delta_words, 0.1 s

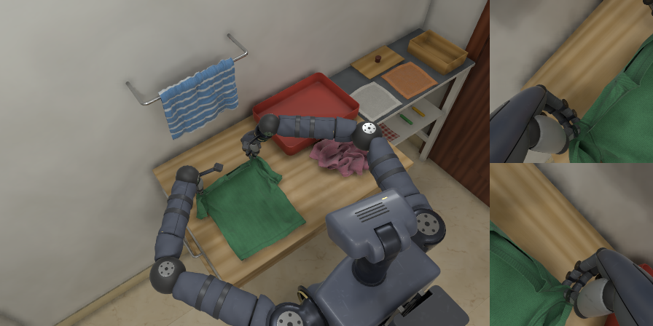R -64 1209 894, 10 98 -16, -71 18 68, 0, tips 15 45 122, 22 58 125, 3 59 125, -13 52 122, -28 54 109. L -258 1212 747, 10 98 -15, 33 -18 -93, 0, tips 17 -46 122, 22 -58 126, 5 -53 125, -13 -49 122, -28 -51 109. Base. Camera 2099, -7 81 58, 100 8 0

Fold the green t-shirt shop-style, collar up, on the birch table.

R left 6 down 9 away 12 tipnear 1 cw 1 tipright 1t506533479i498477489m502488494r500501500l500500500 L left 7 down 9 away 8 tipnear 1 ccw 1t503467479i497527487m500511494r500500500l501499499 B500500500
